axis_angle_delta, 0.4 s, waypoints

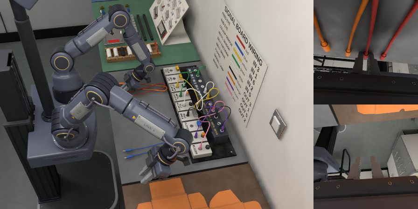R 328 -496 250, -57 0 -82, 1 -100 0, 22. L 323 182 16, -70 -8 -71, 11 -99 0, 11. Base. Camera 213 -1123 1328, 16 66 -73, 98 -21 3

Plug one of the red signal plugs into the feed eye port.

right position: 0.0 0.0 0.0
left position: 5.2 1.7 8.0; rotation: 0.02 -0.99 -0.17 23.8; gripper: 0.0
base: 0.0 0.0 0.0
